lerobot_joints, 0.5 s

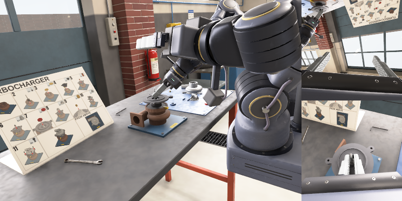R joints -4 49 45 114 67 -46 91, 479 98 131, 64 38 -67, 51 -86 0, 11. L joints 23 -40 -50 124 51 80 52, 213 386 351, 94 -34 -7, 35 90 27, 110. Torso joints 517. Base. Camera -55 775 394, 61 -73 -32, -78 -61 -10
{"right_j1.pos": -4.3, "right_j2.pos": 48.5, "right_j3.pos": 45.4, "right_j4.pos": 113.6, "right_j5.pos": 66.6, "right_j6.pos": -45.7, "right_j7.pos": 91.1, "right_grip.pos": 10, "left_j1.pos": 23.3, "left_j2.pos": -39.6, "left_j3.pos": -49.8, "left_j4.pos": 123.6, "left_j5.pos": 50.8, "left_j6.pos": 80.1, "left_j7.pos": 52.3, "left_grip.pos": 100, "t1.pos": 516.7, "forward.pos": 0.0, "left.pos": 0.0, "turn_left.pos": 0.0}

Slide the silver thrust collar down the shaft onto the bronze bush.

{"right_j1.pos": -4.3, "right_j2.pos": 48.3, "right_j3.pos": 45.5, "right_j4.pos": 113.5, "right_j5.pos": 67.1, "right_j6.pos": -45.6, "right_j7.pos": 90.7, "right_grip.pos": 20, "left_j1.pos": 23.3, "left_j2.pos": -39.6, "left_j3.pos": -49.8, "left_j4.pos": 123.6, "left_j5.pos": 50.8, "left_j6.pos": 80.0, "left_j7.pos": 52.3, "left_grip.pos": 100, "t1.pos": 516.7, "forward.pos": 0.0, "left.pos": -0.1, "turn_left.pos": 0.0}
